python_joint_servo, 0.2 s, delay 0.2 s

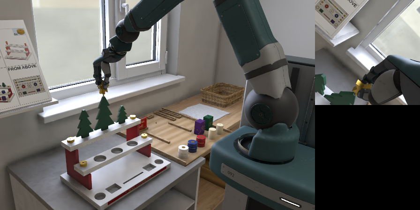R joints 88 23 102 17 0, 92 -598 1147, 0 -3 -100, 3 -100 3, 6, tips 16 36 124, 22 56 125, 5 57 125. Torso joints 740. Base. Camera 668 210 1439, -69 -64 -35, -69 73 3
arm.servo_j([1.543, 0.396, 1.775, 0.299, 0.000])
arm.gripper.move(0.006)
arm.move_thumb(0.016, 0.036, 0.124)
arm.move_index(0.022, 0.056, 0.125)
arm.move_middle(0.005, 0.057, 0.125)
torso.move(0.740)
base.move(0.000, 0.000, 0.000)

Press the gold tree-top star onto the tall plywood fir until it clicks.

arm.servo_j([1.543, 0.403, 1.781, 0.286, 0.000])
arm.gripper.move(0.000)
arm.move_thumb(0.019, 0.062, 0.113)
arm.move_index(0.020, 0.039, 0.118)
arm.move_middle(0.005, 0.047, 0.120)
